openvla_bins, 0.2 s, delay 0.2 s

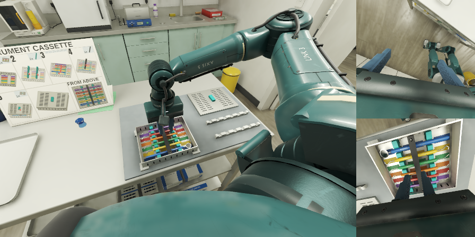R -44 38 502, 0 70 72, -95 23 -23, 26. L -480 169 25, 0 70 72, 81 -42 40, 110. Base. Head -35 46. Camera 465, 0 -70 -72

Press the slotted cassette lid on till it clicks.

151 108 145 128 128 128 79 128 128 128 128 128 128 255 128 128 128 128 128
